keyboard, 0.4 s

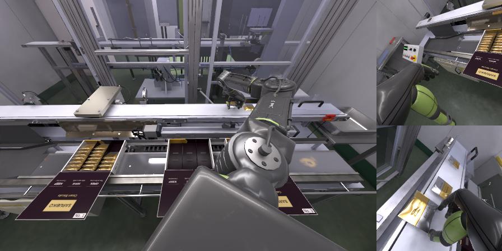R 293 486 649, 0 100 0, 100 0 1, 30, tips 15 16 124, 15 78 125, 6 44 74, -10 41 66, -22 39 59. L -497 266 -52, 0 100 0, 83 0 -56, 96, tips 15 12 123, 21 -106 124, 4 -106 125, -13 -107 122, -28 -104 102. Base. Head -56 45. Camera 626, 0 71 71, 100 0 0

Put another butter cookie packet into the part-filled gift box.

R> f2 w3 L> s1
